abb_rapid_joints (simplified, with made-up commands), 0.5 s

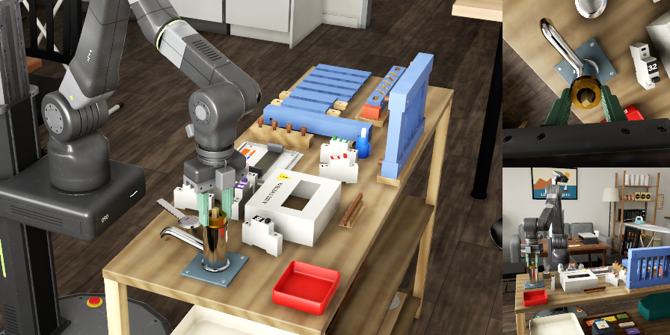R joints 19 37 74 0 69 -169, 546 -239 972, 0 0 -100, 50 86 0, 41. Torso joints 416. Base. Camera 1131 -1415 1773, -35 81 -47, 91 41 2
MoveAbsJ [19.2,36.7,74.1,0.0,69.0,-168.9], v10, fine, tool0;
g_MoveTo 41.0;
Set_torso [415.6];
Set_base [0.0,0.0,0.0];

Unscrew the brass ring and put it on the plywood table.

MoveAbsJ [19.1,36.7,74.0,0.0,69.2,-162.9], v10, fine, tool0;
g_MoveTo 56.0;
Set_base [0.0,0.1,0.0];
